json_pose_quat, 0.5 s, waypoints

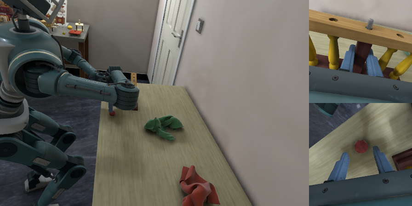R 374 -120 54, 1 -1 -100, 64 77 -1, 50. L 550 -5 81, 89 -42 -19, -42 -91 0, 23. Base. Camera 31 -950 696, 50 67 -54, 85 -49 17
{"right": {"position": [0.374, -0.120, 0.054], "rotation": [0.005, 0.342, 0.940, -0.005], "gripper": 0.050}, "left": {"position": [0.550, -0.005, 0.081], "rotation": [0.139, 0.753, -0.166, 0.621], "gripper": 0.023}, "base": [0.000, 0.000, 0.000]}

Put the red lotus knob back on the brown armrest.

{"right": {"position": [0.374, -0.120, 0.019], "rotation": [0.005, 0.342, 0.940, -0.004]}, "left": {"position": [0.550, -0.005, 0.080], "rotation": [0.138, 0.754, -0.166, 0.621], "gripper": 0.000}}
